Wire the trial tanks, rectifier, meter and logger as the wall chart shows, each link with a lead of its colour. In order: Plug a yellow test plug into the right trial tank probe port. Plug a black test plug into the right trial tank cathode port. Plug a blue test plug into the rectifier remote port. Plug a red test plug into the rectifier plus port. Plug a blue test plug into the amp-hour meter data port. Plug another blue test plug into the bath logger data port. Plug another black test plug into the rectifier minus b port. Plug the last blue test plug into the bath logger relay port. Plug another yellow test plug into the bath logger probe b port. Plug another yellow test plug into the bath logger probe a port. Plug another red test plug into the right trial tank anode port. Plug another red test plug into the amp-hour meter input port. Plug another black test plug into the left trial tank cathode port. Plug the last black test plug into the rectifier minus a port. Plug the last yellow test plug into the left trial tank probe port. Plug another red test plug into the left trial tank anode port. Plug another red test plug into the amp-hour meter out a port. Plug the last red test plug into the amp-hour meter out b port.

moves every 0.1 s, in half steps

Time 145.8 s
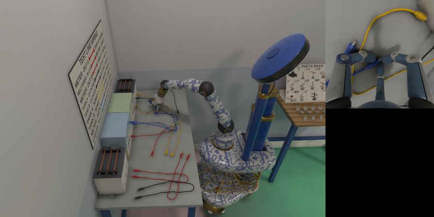C539 R480784605465593515492481598020t500480633i514508631m485511632e563705547

Ri503501501
hold
R500496500
R500494500
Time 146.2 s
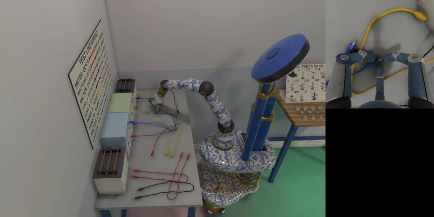C539 R480784605465593515492481598023t500480633i517509632m484510633e563705547

R502486499
R504476499
R520472491502500508500
R539472483507500515500
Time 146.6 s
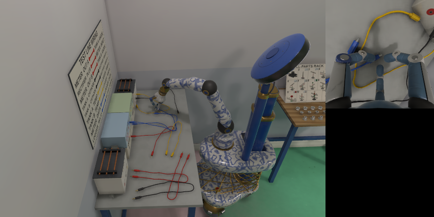C539 R483779603462591517493479598023t500480633i517509632m484510633e568703546

R548476480508500518500
R544484480507500517500
R525492488505500509500
R508498498501500504500
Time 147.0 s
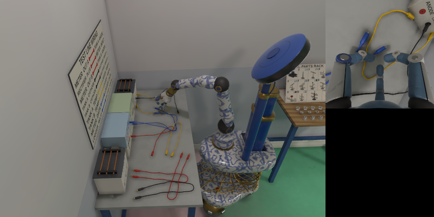C539 R490776600453586521495474596023t500480633i517509632m484510633e585697546

R500500500
hold
hold
hold
R501500497500506500500
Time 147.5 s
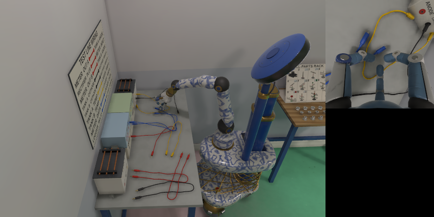C539 R490776600452585520495474597023t500480633i517509632m484510633e585697546

R504500492500510500500
R505500490500514500500
R507500489500518500500
R505500490500514500500
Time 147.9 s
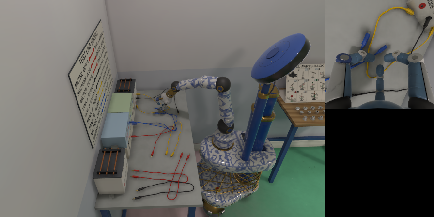C539 R492776599455585525506474596023t500480633i517509632m484510633e587697545

R502500493500508500500
R501500497
hold
hold
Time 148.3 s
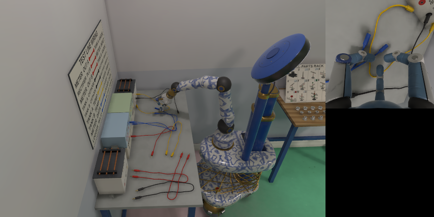C539 R492776598456585527509474596023t500480633i517509632m484510633e588696545

hold
hold
R494506502497498499500
R487514504493494498500
R480522509491488499500
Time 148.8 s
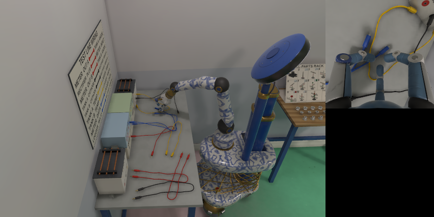C539 R490778598456587523506477597023t500480633i517509632m484510633e585697544

R476526512492486501500
R483526512494490500500
R493522511
R498512507
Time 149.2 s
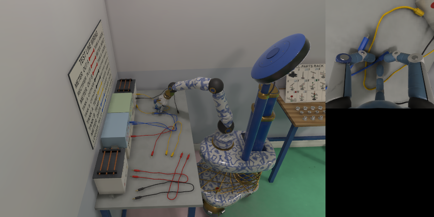C539 R487784600455588517500481598023t500480633i517509632m484510633e577699546

R501504502498500501500
hold
hold
hold
